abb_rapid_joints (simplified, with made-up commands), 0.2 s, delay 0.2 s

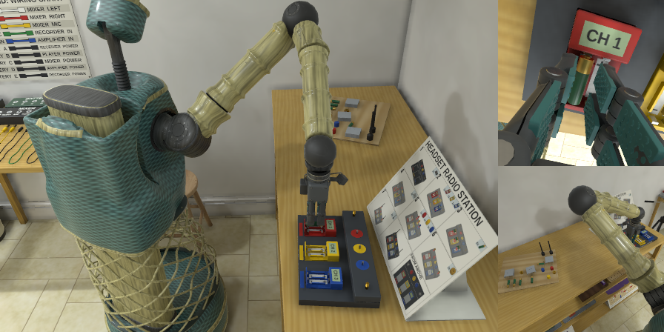R joints 135 27 -105 129 62 -61 93, 9 -704 67, 0 1 -100, -92 -38 0, 19. Torso joints 512. Base. Camera -880 -1000 901, 71 41 -57, 47 -88 -5
MoveAbsJ [134.8,27.4,-105.3,129.0,61.8,-60.7,93.3], v10, fine, tool0;
g_MoveTo 19.4;
Set_torso [511.7];
Set_base [0.0,0.0,0.0];

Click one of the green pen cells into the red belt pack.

MoveAbsJ [134.9,27.3,-105.3,129.2,62.2,-60.3,93.0], v10, fine, tool0;
g_MoveTo 0.4;
Set_base [-0.1,0.0,0.0];
